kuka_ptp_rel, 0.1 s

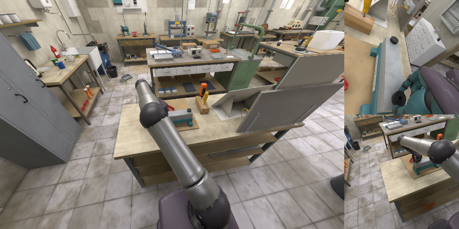R joints -30 57 -28 47 -6 101 126, 621 93 151, 1 0 -100, -46 -89 0, 16, tips 14 25 124, 15 66 125, 7 45 62, -10 43 56, -22 42 51. Torso joints 679. Base. Camera 24 140 708, 71 -14 -69, -19 -98 0

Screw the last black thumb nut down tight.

PTP_REL {A1 -1.08, A2 -1.68, A3 0.12, A4 2.82, A5 -1.90, A6 -3.22, A7 -3.35}
GRIP(19.8)
SET_thumb({thumb_x -0.2, thumb_y -2.4, thumb_z 0.1})
SET_index({index_x -0.1, index_y 1.5, index_z 0.2})
